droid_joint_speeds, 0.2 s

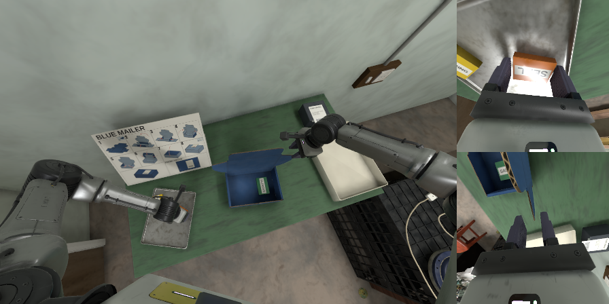R joints 80 38 -110 91 94 -58 -61, 520 -183 239, -9 21 -97, 94 35 -1, 28. L joints 40 48 -115 111 24 -56 77, 202 242 23, 0 0 -100, -28 -96 0, 72. Torso joints 540. Base. Head 13 69. Camera 214 13 883, 35 8 -93, 23 -97 0

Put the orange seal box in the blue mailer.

[0.00, 0.00, 0.00, 0.00, 0.00, 0.00, 0.00, 0.70, -0.01, -0.01, 0.00, -0.03, -0.01, 0.02, 0.00, 0.26, 0.000, 0.000, 0.000, 0.00, 0.00, 0.00]
